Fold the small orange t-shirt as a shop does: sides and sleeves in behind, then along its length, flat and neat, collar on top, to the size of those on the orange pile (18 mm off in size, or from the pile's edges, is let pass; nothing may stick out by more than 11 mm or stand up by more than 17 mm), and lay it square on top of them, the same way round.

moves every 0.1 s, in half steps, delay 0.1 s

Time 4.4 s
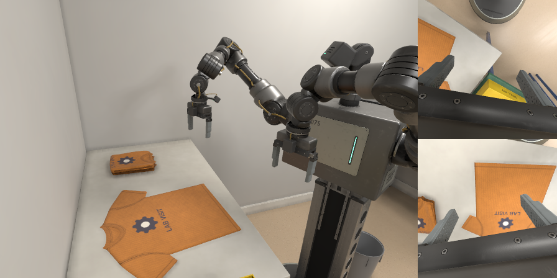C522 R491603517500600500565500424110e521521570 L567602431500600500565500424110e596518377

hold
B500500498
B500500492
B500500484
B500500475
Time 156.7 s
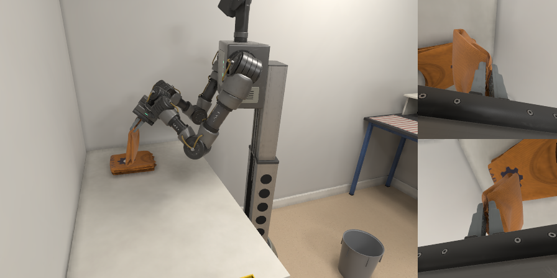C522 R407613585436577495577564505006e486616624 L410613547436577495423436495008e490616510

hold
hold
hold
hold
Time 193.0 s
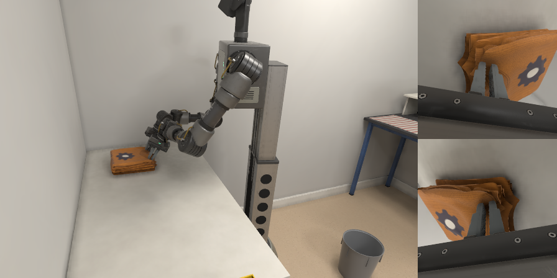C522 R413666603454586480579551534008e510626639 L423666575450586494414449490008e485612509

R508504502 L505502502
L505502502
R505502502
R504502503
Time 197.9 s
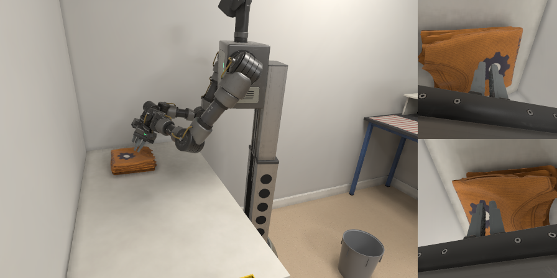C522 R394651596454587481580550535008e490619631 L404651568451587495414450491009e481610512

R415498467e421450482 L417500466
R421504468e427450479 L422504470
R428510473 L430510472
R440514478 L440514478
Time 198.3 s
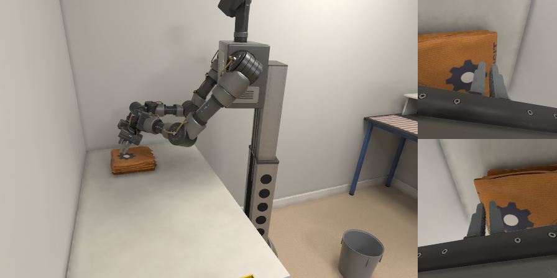C522 R377651589454587481580550535008e474609628 L387651561451587495414450491009e473603514

R451512481 L452512483
R473508488 L472506490
hold
R500498500
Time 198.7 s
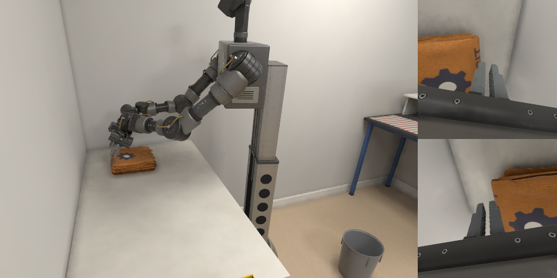C522 R367653586454587481580550535008e464601625 L377653558451587495414450491009e467598516

hold
hold
R500510500 L500508500
R500518500 L503516501
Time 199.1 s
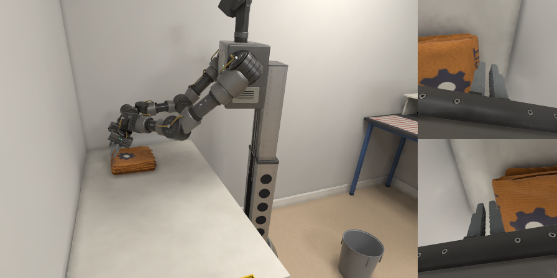C522 R367653586454587481579550535008e464601625 L377653558450587495414450491009e467598516

R501522502 L505522502
R501522502 L506524503
R502520499 L504522503
R502518499 L503518501
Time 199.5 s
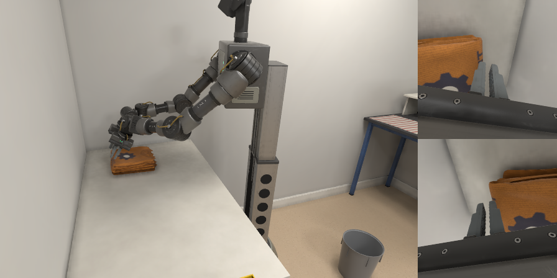C522 R367657586454587481579550534008e463600625 L378657558450587495414450491009e468598516

L502510499
R500504500
hold
hold
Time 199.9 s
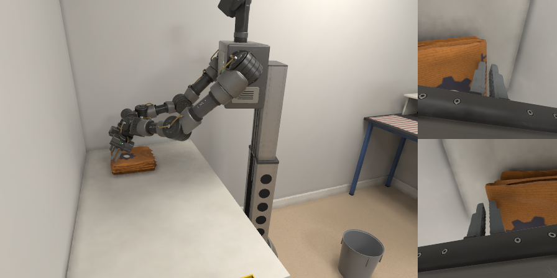C522 R367659586454587481579550535008e463600625 L378659558450587495414450491009e468598517

L500500500
R500502500 L500504500
R500506500 L500506500
R500508500 L500506500
R499508498 L498506501
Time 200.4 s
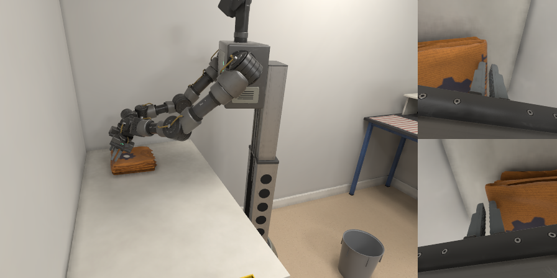C522 R367660586454587481579550535008e463600625 L378660558450587495414450491009e468598517

R499506498 L498506501
R500506500 L500506500
R500506500 L499508498
R500506500 L499508498
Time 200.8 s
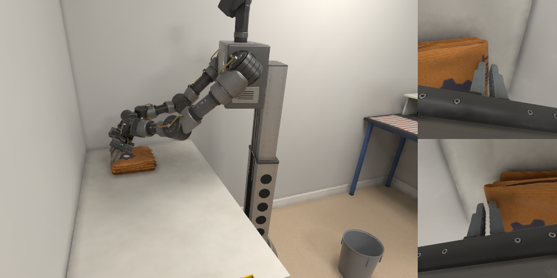C522 R367661585454587481579550535008e463600625 L378661558450587495414450491009e468598518

R499506498 L500506500
R498508501 L500506500
R500508500 L500508500
R500508500 L499508498
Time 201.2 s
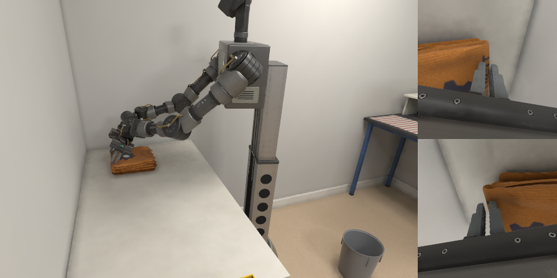C522 R366663585454587481579550535008e462599624 L378663558450587495414450491009e468598518

R499506498 L500506500
R497506499 L500506500
R499506498 L498508501
R500508500 L498508501
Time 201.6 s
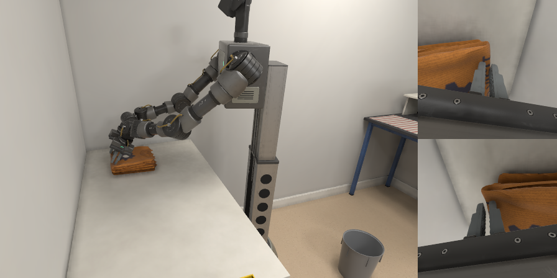C522 R366664585454587481579550535008e461598624 L378664558450587495414450491009e467597519

R500508500 L500508500
R500508500 L500508500
R499508498 L499510498
R499510498
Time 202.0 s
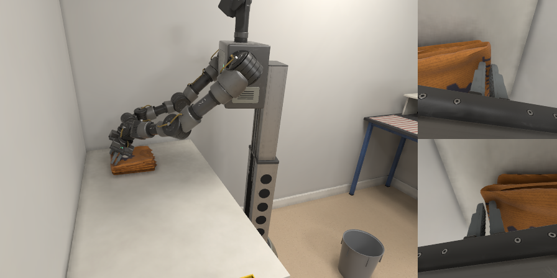C522 R366665585454587481579550535008e461598624 L378665558450587495414450491008e467597519

L499508498
R497502499 L497502499
R498502501 L498502501
hold
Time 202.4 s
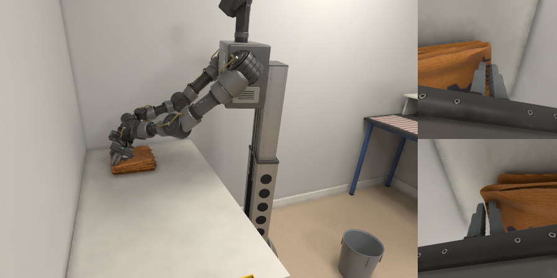C522 R366665585454587481579550535008e461597623 L378665558450586495414450491008e467597520

L500504500
hold
hold
hold
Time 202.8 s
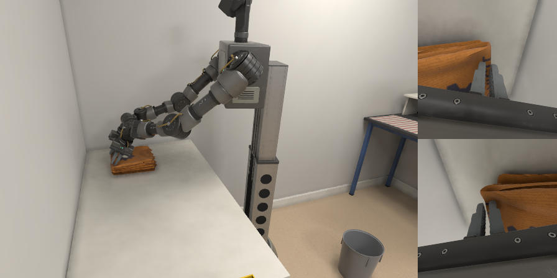C522 R366665585454587481579550535008e461597623 L378665558450587495414450491008e467597520

R500500500 L499500498
R500496500 L500494500
R500490500 L500490500
R500482500 L500482500
R500474500 L500474500
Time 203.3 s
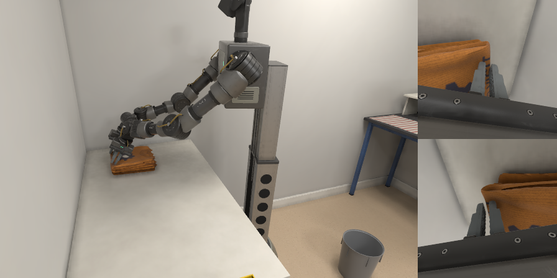C522 R366664585454587481579550535008e461598624 L378664558450587495414450491009e467597519

R500466500500500500515 L502466499500500500515
R500458500501500497500 L502458495501498497500
R502450499502500492535 L501452490501498493536
R501442497503500489500 L500444488500500488500
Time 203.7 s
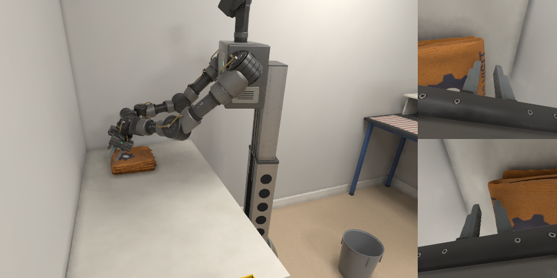C522 R366657585455587481580549535030e462599625 L378657557451587495413451490030e467598517

R503436496505500488529 L502436487502500487529
R503432496505500488500 L504430486502500487500
R503428496507498487529 L505428488501500486529
R503424496506500485500 L504426486501500486500
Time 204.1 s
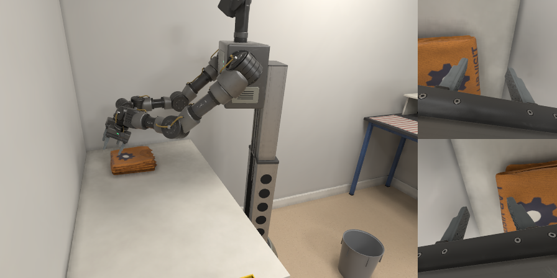C522 R366644585462591484584541536073e459596623 L378644555459591496410459490073e466597517

R504428498506500485530 L505426488501500486530
R503432496505500488500 L504432486501498486500
R503436496505500488500 L503434489501498486500
R503444496503500489500 L503446489500500488500
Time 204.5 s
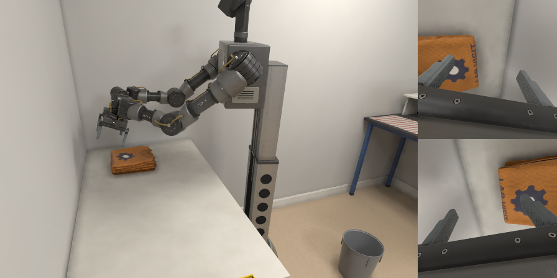C522 R367630584470595487587532538110e455589619 L379630552468595497406468489110e464593522

R503456496502500492500 L502456492500500491500
R502474499 L502474495
hold
R500498500502500499500
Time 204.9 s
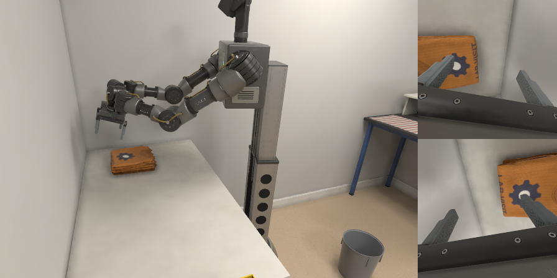C522 R367623584475596488588528538110e452584616 L379623551473596497404473489110e462589525

R500500500
L500500500
hold
hold
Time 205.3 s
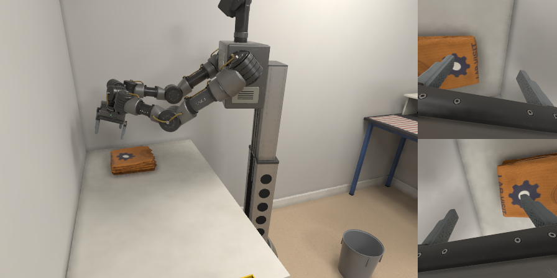C522 R367623584475596489588527538110e451584616 L379623551473596497404473489110e462589525

hold
hold
hold
hold
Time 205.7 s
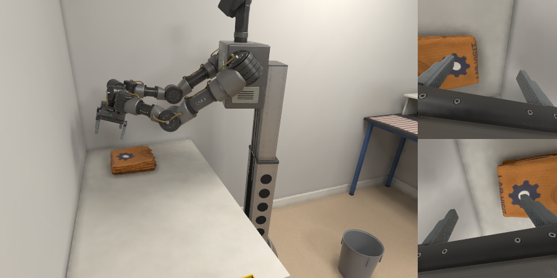C522 R367623584475596489588527538110e451584616 L379623551473596497404473489110e462589525

hold
hold
hold
hold
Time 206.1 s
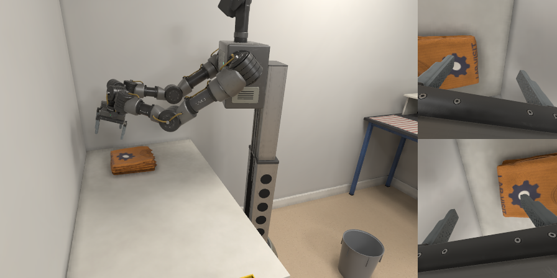C522 R367623584475596489588527538110e451584616 L379623551473596497404473489110e462589525

done
